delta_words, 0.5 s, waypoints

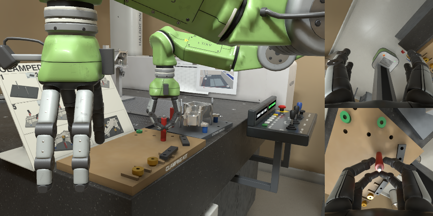R 8 227 842, 0 100 0, 100 0 8, 15, tips 19 -15 146, 18 17 147, -18 7 144, -18 -7 144. L -108 133 343, 0 100 0, -9 0 100, 126, tips 18 74 147, 18 -74 147, -18 -74 147, -18 74 147. Base. Camera 1157, 0 20 98, 100 -2 0

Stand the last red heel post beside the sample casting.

R right 0 tipaway 0 open 10t500494500i500504500m500512502r500488502 L right 0 tipaway 0 B500500500
